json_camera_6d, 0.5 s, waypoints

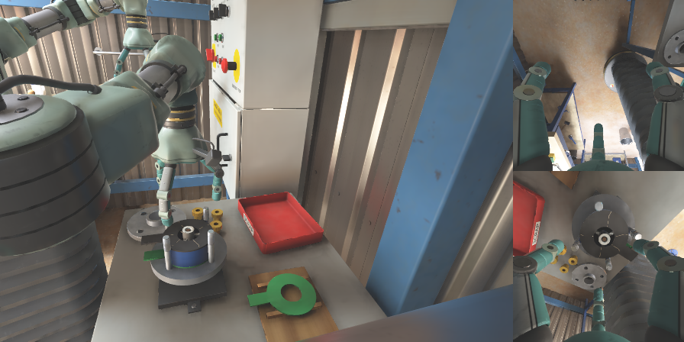R -141 54 522, -6 90 44, -94 10 -33, 112, tips 0 -64 147, 55 32 147, -55 32 147. L -378 -312 907, -5 90 43, 71 34 -62, 142, tips 0 82 147, 71 -41 147, -71 -41 147. Base. Camera 462, 5 -90 -43
{"right": {"position": [-0.141, 0.054, 0.522], "rotation": [0.338, 0.432, -0.836, -0.939, 0.098, -0.329], "gripper": 0.112, "thumb": [0.000, -0.064, 0.147], "index": [0.055, 0.032, 0.147], "middle": [-0.055, 0.032, 0.147]}, "left": {"position": [-0.378, -0.312, 0.907], "rotation": [0.707, -0.273, 0.653, 0.705, 0.341, -0.622], "gripper": 0.142, "thumb": [0.000, 0.082, 0.147], "index": [0.071, -0.041, 0.147], "middle": [-0.071, -0.041, 0.147]}, "base": [0.000, 0.000, 0.000]}

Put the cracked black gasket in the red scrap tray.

{"right": {"position": [-0.124, 0.073, 0.506], "rotation": [0.281, 0.434, -0.856, -0.958, 0.078, -0.276], "gripper": 0.112, "thumb": [0.000, -0.064, 0.146], "index": [0.056, 0.032, 0.147], "middle": [-0.056, 0.032, 0.147]}, "left": {"position": [-0.378, -0.312, 0.908], "rotation": [0.707, -0.272, 0.653, 0.705, 0.340, -0.622], "gripper": 0.142, "thumb": [0.000, 0.082, 0.147], "index": [0.071, -0.041, 0.147], "middle": [-0.071, -0.041, 0.147]}, "base": [0.000, 0.000, 0.000]}
